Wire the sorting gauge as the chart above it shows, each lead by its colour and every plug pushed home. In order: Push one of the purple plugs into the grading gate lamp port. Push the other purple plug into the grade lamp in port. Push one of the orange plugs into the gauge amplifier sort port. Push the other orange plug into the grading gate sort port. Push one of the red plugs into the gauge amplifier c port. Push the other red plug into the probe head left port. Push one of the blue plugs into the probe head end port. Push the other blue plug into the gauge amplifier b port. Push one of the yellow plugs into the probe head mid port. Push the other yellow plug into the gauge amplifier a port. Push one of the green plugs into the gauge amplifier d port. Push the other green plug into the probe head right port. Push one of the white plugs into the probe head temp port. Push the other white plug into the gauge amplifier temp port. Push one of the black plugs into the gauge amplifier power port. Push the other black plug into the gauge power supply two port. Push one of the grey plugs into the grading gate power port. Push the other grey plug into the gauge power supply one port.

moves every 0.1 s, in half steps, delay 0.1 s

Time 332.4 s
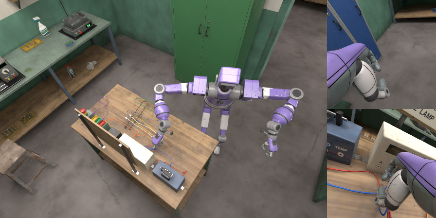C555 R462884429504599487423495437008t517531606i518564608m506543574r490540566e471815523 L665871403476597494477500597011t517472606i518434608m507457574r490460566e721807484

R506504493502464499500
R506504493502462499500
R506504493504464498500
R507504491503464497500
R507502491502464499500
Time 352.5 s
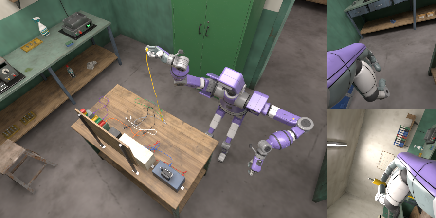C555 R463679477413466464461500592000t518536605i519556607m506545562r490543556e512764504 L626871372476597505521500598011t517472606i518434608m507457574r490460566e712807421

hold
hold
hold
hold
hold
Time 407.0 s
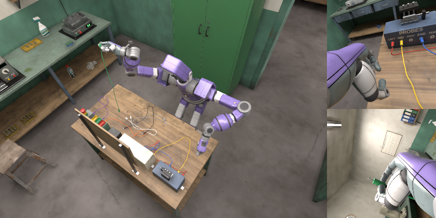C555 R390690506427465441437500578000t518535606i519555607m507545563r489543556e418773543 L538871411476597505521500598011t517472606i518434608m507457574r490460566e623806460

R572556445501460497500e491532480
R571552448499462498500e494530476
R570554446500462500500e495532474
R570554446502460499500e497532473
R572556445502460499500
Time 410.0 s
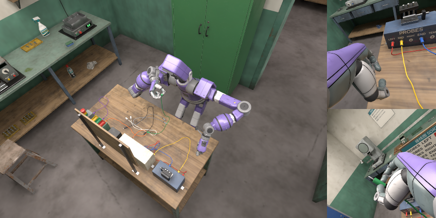C555 R480756454567521429428500431000t520535606i519555607m507545563r489543556e421805516 L538871411476597505521500598011t517472606i518434608m507457574r490460566e623806460

R484600468520518515500
R485600470519518514500
R487602469519518514500e497524503
R487602469521518513500
R485602470523518512500
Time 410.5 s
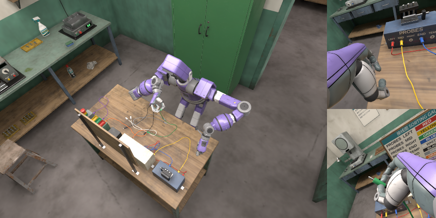C555 R476784445551542425417500444000t519535606i519555607m507545563r489543556e420814518 L538871411476597505521500598011t517472606i518434608m507457574r490460566e623806460

R486598471523518512500
R484602474524520509500
R481604480525520507500e510524493
R476602489528522503500e507522497
R471600499530524500500e507520497
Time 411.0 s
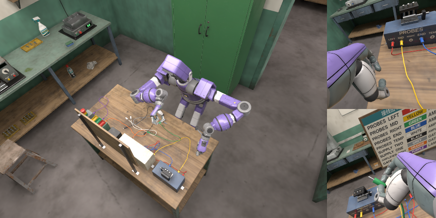C555 R471812438534561428409502459000t519535606i519555607m507545563r489543556e423821516 L538871411476597505521500598011t517472606i518434608m507457574r490460566e623806460

R473594507530524494500e499506503
R471590514531522491500e490494511
R467584519529522487500e490494513
R466586521530522485500e487500516
R467586521530522483500e488506518
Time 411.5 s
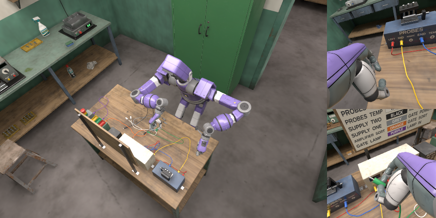C555 R462838441524578442403516482000t519535606i519555607m507545563r489543556e422823518 L538871411476597505521500598011t517472606i518434608m507457574r490460566e623806460

R466588521530520483500e493520518
R466590521527520482500e495532519
R464594522525520478500
R465590519524520479500
R465582515523524482500
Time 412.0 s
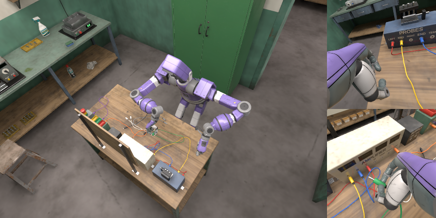C555 R453862447529586458406534507000t519535606i519555607m507545563r489543556e420830523 L538871411476597505521500598011t517472606i518434608m507457574r490460566e623806460

R465574511520528485500
R467562503517532488500
R470552500515534494500e513514490
R471548497515536494500e513510486
R471548497513536494500
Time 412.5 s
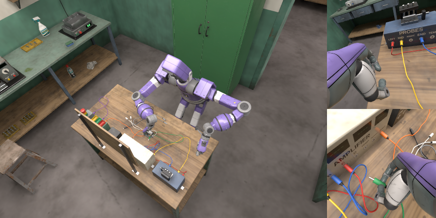C555 R444881450530589466417542537000t519535606i519555607m507545563r489543556e422838524 L538871411476597505521500598011t517472606i518434608m507457574r490460566e623806460

R473542498510530493500
R480530498508522494500
R488518498
R497506499500504500500
hold
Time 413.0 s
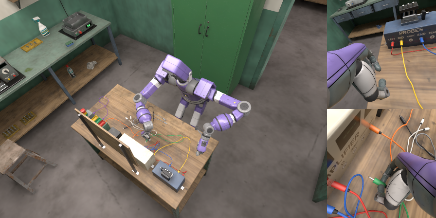C555 R438891449527590467431542559000t519535606i519555607m507545563r489543556e425841522 L538871411476597505521500598011t517472606i518434608m507457574r490460566e623806460

hold
hold
hold
R492502491499498503500
R483506481497494503500
R475512472493490505500
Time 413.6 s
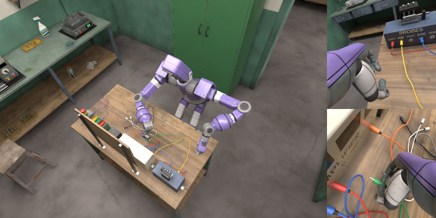C555 R438891448526590466431542559000t519535606i519555607m507545563r489543556e425841522 L538871411476597505521500598011t517472606i518434608m507457574r490460566e623806460

R471514467492490506500
R471510469493492505500
R476506473495494504500
R482504479
R488502481t500518490
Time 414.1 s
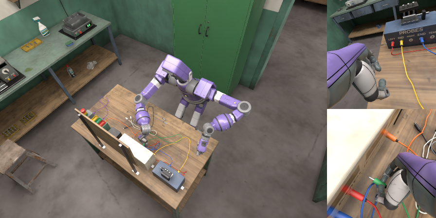C555 R431894441525590464425542551000t519535606i519555607m507545563r489543556e427840519 L538871411476597505521500598011t517472606i518434608m507457574r490460566e623806460

R493500488
R495500493
R497500497
hold
hold
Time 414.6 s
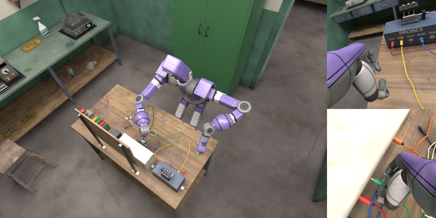C555 R429894438525590463425542551000t518535606i519555607m507545563r489543556e428839517 L538871411476597505521500598011t517472606i518434608m507457574r490460566e623806460

R497498493
R493498488
R493498488t503520488i504482488
R493498490
R495498489
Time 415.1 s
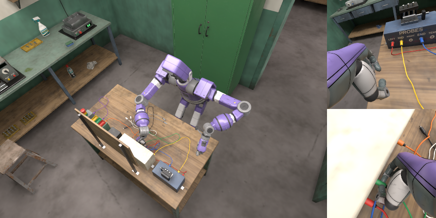C555 R428894436525590463425542551000t518536606i519555607m507545563r489543556e429839516 L538871411476597505521500598011t517472606i518434608m507457574r490460566e623806460

R493498488
R493498488
R493498488
R493498488
hold
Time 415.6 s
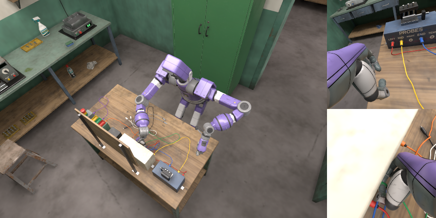C555 R427894436525590464425542551000t517536605i519556608m507545563r489543556e430838515 L539871412476597505521500598011t517472606i518434608m507457574r490460566e623806460

hold
hold
R498498496t502515492i503485491 L477500486498508496500
R499500498t501505497i501494497 L450502474499516494500
R499502498502500499500t500499500i500500499e497492499 L424506480499518492500
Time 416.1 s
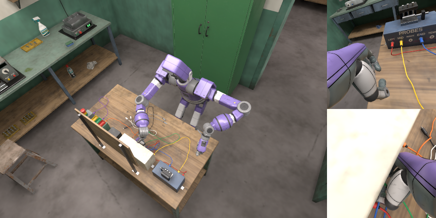C555 R427894435525590463425542551000t517536606i519556608m507545563r489543556e430838514 L537871411477597505523501597011t517472606i518434608m507457574r490460566e622808459

Rt500499500i500501500 L410508499497518493500
R500500500t500498500i500501499 L410510528498514494500
R499498503t500497501i500501499 L414514552498508496500
R499490507t500494500i499506499m500500502r500499502 L418516563499504498500
R499478518t500492502i499509500m500499506r500499505 L417516566499504498500e424544461
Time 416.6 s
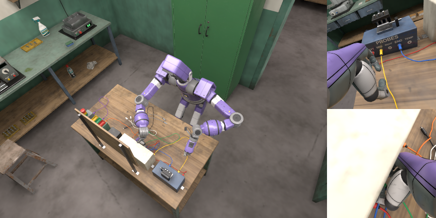C555 R427894435525590464425542551003t517533606i518558608m507545563r489543556e429837514 L515874414484598507536500593011t517472606i518434608m507457574r490460566e607820444

R505466533t500496500i499507500r501497506 L418518568499504498500e417544464
R513458546t500499500m500500506r501498506 L418516568497504499500e410544469
R525456563500498500500t500502499i500499500m500500506r500499505 L420518567499504498500e405546476
R531458576501494502500i500499500r500500504 L419516565499504498500e399544482
R514466583504486505500 L419516565499504498500e396542490
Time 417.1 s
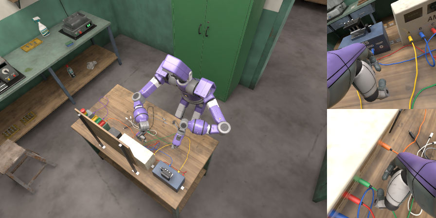C555 R430885445525590463424542550013t517528607i517566608m507544571r490540563e422836523 L493878432485599506539500592011t517472606i518434608m507457574r490460566e584833435

R491474586506476508500 L417518566499504498500e392540496
R473484579507470510500 L419516565499504498500e395534504
R464488574505466511500 L417516566499504498500e393532513
R461490571503466512500 L417516566499504498500e394528522
R461490571504466514500 L420518567499504498500e401524527
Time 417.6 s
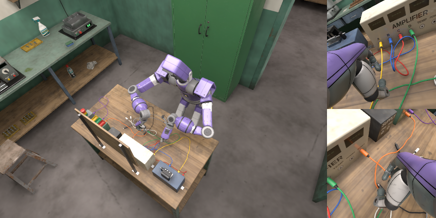C555 R427878467524593471412533534011t517528606i517565608m507544574r490540566e412833542 L471883449487599506542500591011t517472606i518434608m507457574r490460566e556843435

R461490571502466514500 L420516567498504501500e401520534
R461490567501468513500 L422516562498504501500e409514537
R462490569499466513500 L432514555499504498500
R462488569499466513500 L446510543
R462490569498468512500 L473506524
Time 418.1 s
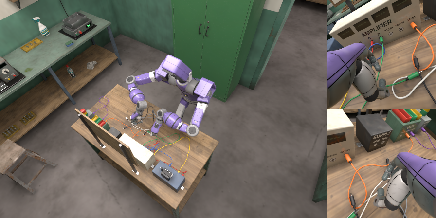C555 R416875486520596479402521504011t517528606i517566608m507544574r490540566e407827566 L450887465489599506546500589011t517472606i518434608m507457574r490460566e530847444

R462490569497468512500 L492502508
R462490569495468513500
R462488569494466511500
R462490569494466511500
R461490567494468511500
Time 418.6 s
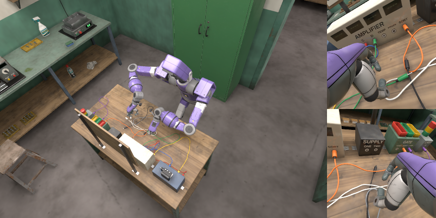C555 R406873504514597481404509474011t517528606i517565608m507544574r490540566e411817595 L447888469489599506546500589011t517472606i518434608m507457574r490460566e527848447

R468492557493472509500
R477492543494480507500
R484496524497488503500
hold
R500500500
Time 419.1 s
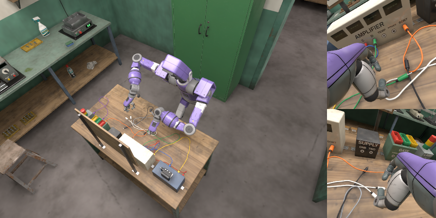C555 R398871517511597479412500453011t517528606i517565608m507544574r490540566e421807612 L447888469489599506546500589011t517472606i518434608m507457574r490460566e527848447

hold
R500500500 L498502501
L491514504502502504500
L480528509503504507500
L471542513505504511500
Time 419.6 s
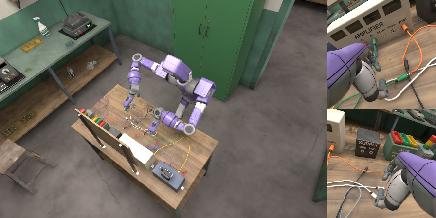C555 R398871517511597479412500453011t517528606i517565608m507544574r490540566e422807612 L446889469488599506546500589011t517472606i518434608m507457574r490460566e527849447

L467550514506504513500e500522515
L474548511505502511500e501520513
L485542506503502507500e503518512
L493530503e506512508
L498520501501500502500
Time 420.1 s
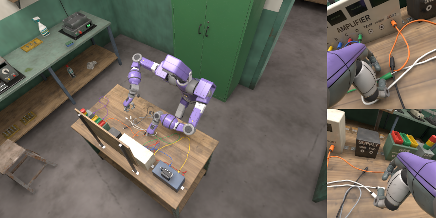C555 R398871517511597479412500453011t517528606i517565608m507544574r490540566e422807612 L439901472480597511549500587011t517472606i518434608m507457574r490460566e527854451

L500512500
hold
Lt500500501
hold
hold
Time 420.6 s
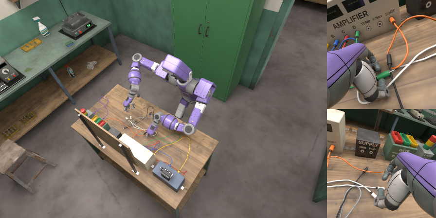C555 R398871517511597479412500453011t517528606i517565608m507544574r490540566e422807612 L439903472480597511549500587011t517472606i518434608m507457574r490460566e527855452

Lt500498500i500503500
Lt500495500i500505500
hold
Li500505500
Li501505500
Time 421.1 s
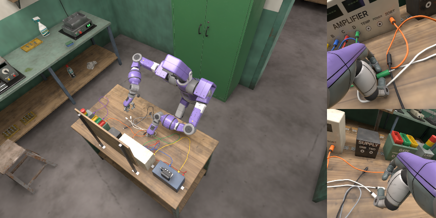C555 R398871517511597479412500453011t517528606i517565608m507544574r490540566e422807612 L439903472479597511549500587006t517468606i518439608m507457574r490460566e527855452

Lt500498500i501505500
Lt500498500i501505500
Lt500498499i500503498
Lt501489495i502511494m500500497r500499498
Lt502482490i503517489r500500497
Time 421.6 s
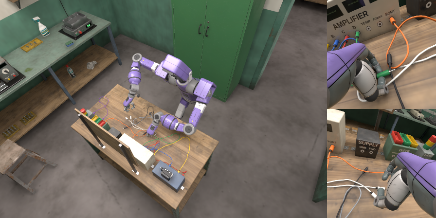C555 R398871517511597479412500453011t517528606i517565608m507544574r490540566e422807612 L439903472479597511549500587002t518467606i519443608m507457574r490460566e527855452

L500500500t502480488i504519487m500500497
L500492500t502481489m500500497r500500497
L502478499t502483491i503517489m500500497r500500497
L503456497t502488495i502514492m500500497
L507440495t502492497i502510495m500500497r500500497
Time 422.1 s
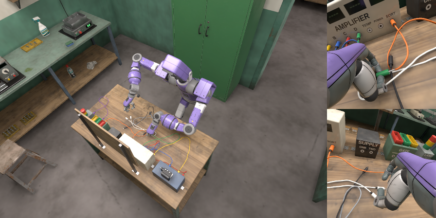C555 R398871517511597479412500453011t517528606i517565608m507544574r490540566e422807612 L439900472480597511549500587000t517464605i519444608m507457569r490460561e527855451

L507438497m500500497e497474482
L507448497m500500497r500499497e497474484
L504470498m500500497r500499497
hold
L500500500m500499498r500499499
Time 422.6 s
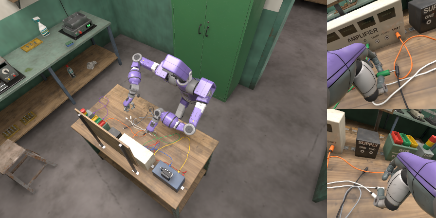C555 R398871517511597479412500453011t517528606i517565608m507544574r490540566e422807612 L440888471479597511549501587000t517464605i521444609m507456565r490459557e527849448

Lr500499499
hold
L504500498500498500500
L514500487500490500500
L528500473499482498500
L541502458501474497500
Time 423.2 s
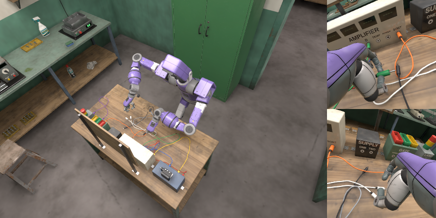C555 R398871517511597479412500453011t517528606i517565608m507544574r490540566e422807612 L442888470479597510546500589000t517464605i521444609m507455563r490458556e527849447

L549500451501468497500e529504486
L553500447498464496500e529502486
L553500447498464496500t501491496i500511493r499499500e528502488
L553500447500462496500t502489495i501513492e531502491
L553502447500464496500i500512492e529502492
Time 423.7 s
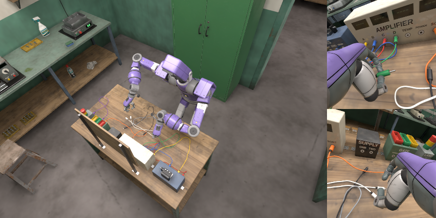C555 R398871517511597479412500453011t517528606i517565608m507544574r490540566e422807612 L455888457479598504519500598000t517464605i521444609m507455563r490457556e535851444

L553500447500464496500t502491496i501511493e529502492
L554502448500464496500i502510494m500499500e529504492
L553500447501464497500t501492496e529502492
L553502447500464496500e528496490
L553500447500464496500e526476480
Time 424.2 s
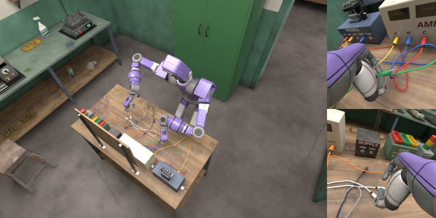C555 R398871517511597479412500453011t517528606i517565608m507544574r490540566e422807612 L469888443482598499485499599000t517465605i518444608m507455563r489457556e544851442

L552498445501464497500e525458472
L554500444501462497500e527454471
L553500447501464497500t501490495i502511493e525458476
L552500449501466497500t501491496i502510494e524466481
L551500447503464497500e526472484
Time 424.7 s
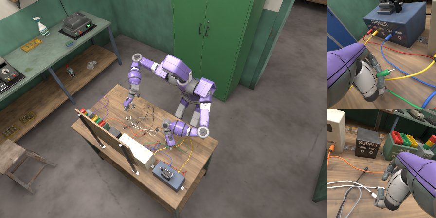C555 R398871517511597479412500453011t517528606i517565608m507544574r490540566e422807612 L484888428485599494453499588000t517465605i518444608m507455563r489457556e551842436

L552500445503464497500e525476487
L553500447503464497500e524478490
L554500448503464497500e525484493
L551500446501464497500e522486495
L543506442501466497500e514492496
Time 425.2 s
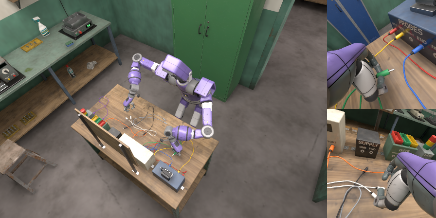C555 R398871517511597479412500453011t517528606i517565608m507544574r490540566e422807612 L497888415490599492429498570000t517465605i518444608m507455563r489457556e558836433

L533512440502470499500e504496498
L511516450502482499500t500490495i502511493
L491518465500494500500t501488494i503513492
L488512483t501486493i503515491
L496504495t502484492i504517489
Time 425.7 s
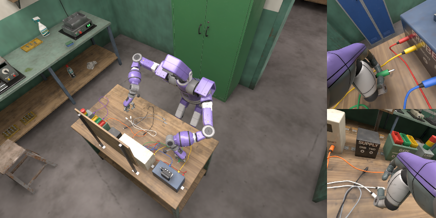C555 R398871517511597479412500453011t517528606i517565608m507544574r490540566e422807612 L504891400493599492414498551000t517465605i518444608m507455563r489457556e558835432

Lt502485492i504516489
Lt501490495i502512493m500500499r500500499
Lt501492496i502510494
hold
hold
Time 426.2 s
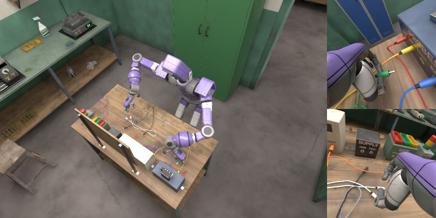C555 R398871517511597479412500453011t517528606i517565608m507544574r490540566e422807612 L503892400493599491414498551000t516464605i520444608m507455562r489457555e557836432

hold
hold
L491504489
L483506477498500501500
L476508469496500502500
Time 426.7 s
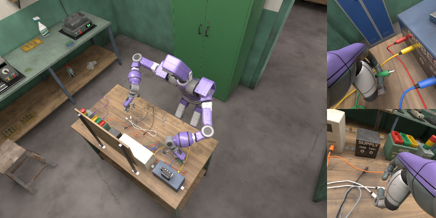C555 R398871517511597479412500453011t517528606i517565608m507544574r490540566e422807612 L503892399493599491414498551000t516465605i519444608m507455562r489457555e556836432

L473510464494500502500m500500501r500500501
L474508465494500502500t501490496i502511493
L478504468t502488495i503513492
L483502475t502486493i502515490
L486500482t502490496i501511494m500500499
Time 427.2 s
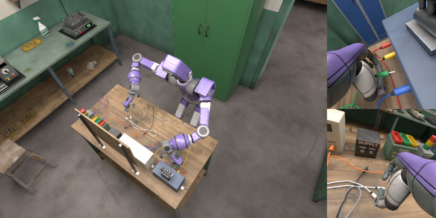C555 R398871517511597479412500453011t517528606i517565608m507544574r490540566e422807612 L496894390491599488414498551000t515464605i520444608m507455563r489457556e548836433

L489500490t502492496i502510494
L495500493
L496500495t503491496
Lt504489494i500512492m500500501
Lt505487493i501514490
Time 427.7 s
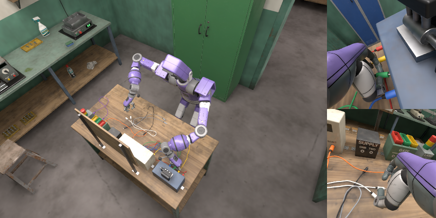C555 R398871517511597479412500453011t517528606i517565608m507544574r490540566e422807612 L495894387491599488414498551000t514464605i520444609m507455562r489457556e545836434

Lt505485492i501516489
Lt506484492i502517488
Lt506482490i503519486
L493498494t507482490
L489498490
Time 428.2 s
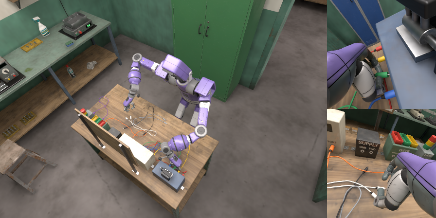C555 R398871517511597479412500453011t517528606i517565608m507544574r490540566e422807612 L494894387491599488414498551000t513463604i519445608m507455563r489457556e545836434

L486498488
L485498491
L483498490
L480498489
L482498488
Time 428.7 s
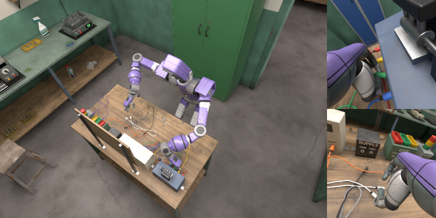C555 R398870517511597479412500453011t517528606i517565608m507544574r490540566e422807612 L494894386491599488414499550000t510462603i519445608m507455563r489457556e543835434

L484498489
hold
hold
L495500498500498500500
L495500498t513485494
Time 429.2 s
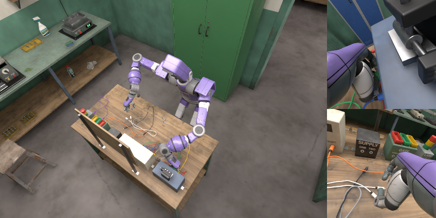C555 R398871517511597479412500453011t517528606i517565608m507544574r490540566e422807612 L492894384491599488414498551000t506461602i519446608m507455563r489457556e541835435

Lt513484493i504519486
hold
L494498496
L494496496
L496498495t514483492
